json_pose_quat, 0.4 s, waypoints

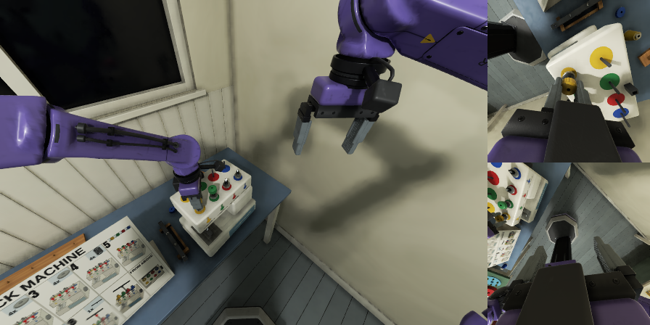R 389 -170 1267, 0 0 -100, 0 -100 0, 94. L 442 140 1008, 0 0 -100, 99 13 0, 27. Base. Camera 133 -4 1466, 73 -2 -68, -3 -100 0
{"right": {"position": [0.389, -0.170, 1.267], "rotation": [0.001, -1.000, -0.001, -0.001], "gripper": 0.094}, "left": {"position": [0.442, 0.140, 1.008], "rotation": [0.000, -0.659, -0.752, -0.001], "gripper": 0.027}, "base": [0.000, 0.000, 0.000]}

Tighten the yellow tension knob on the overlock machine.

{"right": {"position": [0.389, -0.169, 1.267], "rotation": [0.001, -1.000, 0.000, -0.001]}, "left": {"position": [0.443, 0.141, 1.007], "rotation": [0.000, -0.942, -0.337, -0.001], "gripper": 0.000}}
